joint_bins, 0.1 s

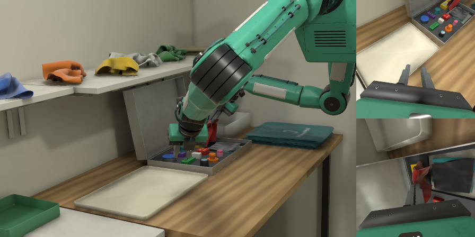R joints 7 13 -4 95 12 -64 94, 634 -306 128, 61 3 -79, -79 -2 -61, 2. L joints 23 65 -66 118 34 -30 13, 462 240 153, 47 -45 -76, -76 -64 -9, 30. Torso joints 842. Base. Camera -279 1518 585, 50 -84 -21, -87 -50 -4

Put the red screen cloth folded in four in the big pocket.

126 128 128 129 128 128 128 0 128 128 128 128 128 128 128 69 128 128 128 128
